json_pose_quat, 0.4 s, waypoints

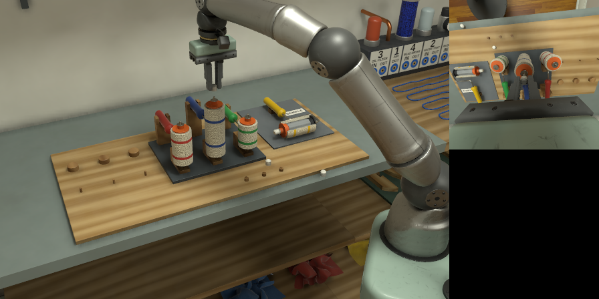R 595 -107 269, 0 0 -100, 71 71 0, 15. Base. Camera 144 995 825, 30 -79 -54, -94 -35 -1
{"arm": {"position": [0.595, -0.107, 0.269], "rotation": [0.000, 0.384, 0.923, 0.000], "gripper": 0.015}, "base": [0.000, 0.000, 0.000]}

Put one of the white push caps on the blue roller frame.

{"arm": {"position": [0.595, -0.107, 0.264], "gripper": 0.008}}
